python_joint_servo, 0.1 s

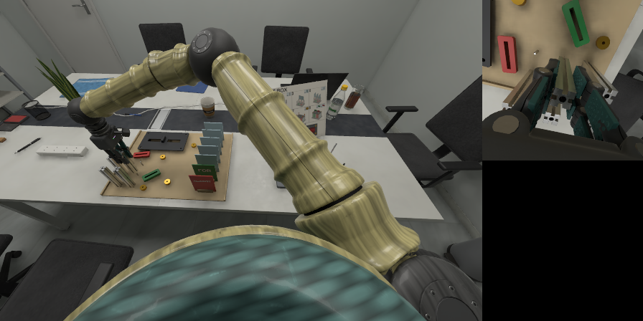R joints 108 -13 61 70 -60 -67 0, 714 344 141, -1 0 -100, -95 30 0, 21. Torso joints 616. Base. Head -15 51. Camera 124 -19 709, 61 -16 -78, -26 -97 0
arm.servo_j([1.877, -0.228, 1.058, 1.230, -1.049, -1.166, 0.005])
arm.gripper.move(0.021)
torso.move(0.616)
base.move(0.000, 0.000, 0.000)
head.move(-0.260, 0.890)

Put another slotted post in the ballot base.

arm.servo_j([1.894, -0.225, 1.065, 1.232, -1.037, -1.176, 0.001])
arm.gripper.move(0.000)
head.move(-0.259, 0.890)
